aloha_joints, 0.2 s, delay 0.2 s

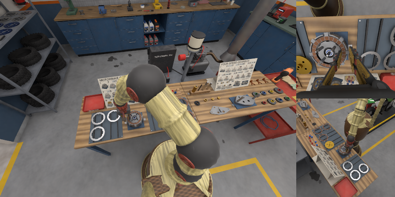R joints -34 13 39 99 0 29 34, 441 280 82, 1 1 -100, -1 100 1, 25. Torso joints 321. Base. Camera 47 181 925, 55 -11 -83, -20 -98 0
[-0.597, 0.226, 0.675, 1.730, 0.003, 0.498, 0.588, 0.19, 0.321, 0.000, 0.000, 0.000]

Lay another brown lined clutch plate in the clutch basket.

[-0.597, 0.228, 0.675, 1.728, 0.002, 0.499, 0.589, 0.31, 0.321, 0.000, 0.000, 0.000]
